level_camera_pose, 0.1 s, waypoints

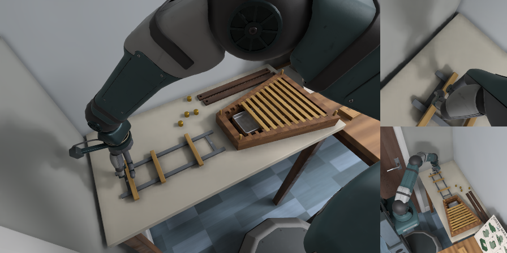R -219 544 266, 18 82 -54, -33 57 75, 0, tips 33 63 107, 20 42 64, 5 43 114. Base. Camera 594, -7 78 63, 100 9 0
R445636317518582446467557575000t500500500i500500500m500500500 B500500500

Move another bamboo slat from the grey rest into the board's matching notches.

R445642317518582446467557575000t500501500i500499500m500500499
